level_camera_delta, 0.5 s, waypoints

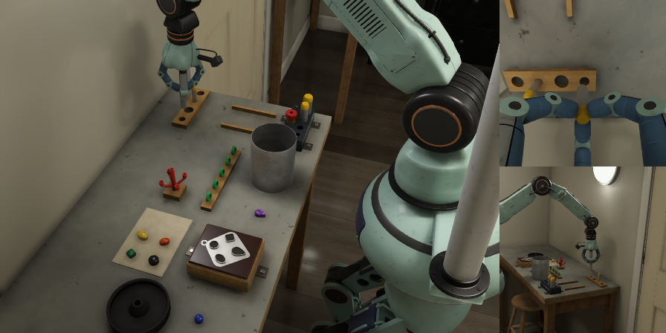R -160 682 977, -6 100 4, -76 -2 -65, 11, tips 0 -14 132, 12 7 132, -11 6 132. Base. Camera 783, 1 69 72, 100 -1 0

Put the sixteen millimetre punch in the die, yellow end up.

R619480477514523524489t500508495i489494492m512493491
